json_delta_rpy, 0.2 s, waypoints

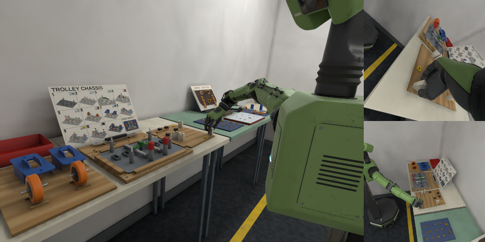R 388 -665 44, 26 -15 -96, 49 87 0, 25, tips 15 27 124, 24 67 125, 6 67 125, -10 40 66. Base. Camera 192 442 383, 31 -91 -26, -94 -34 6

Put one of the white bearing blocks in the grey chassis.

{"arm": {"position": {"x": 0.1, "y": -0.3, "z": 0.2}, "rotation": {"roll": -0.1, "pitch": 0.0, "yaw": 0.0}, "grip": 0.29, "thumb": {"thumb_x": 0.5, "thumb_y": -1.9, "thumb_z": 0.1}, "index": {"index_x": 0.5, "index_y": 1.5, "index_z": -0.2}, "middle": {"middle_x": 0.0, "middle_y": 0.4, "middle_z": 0.1}, "ring": {"ring_x": -0.2, "ring_y": 0.0, "ring_z": 0.2}}}
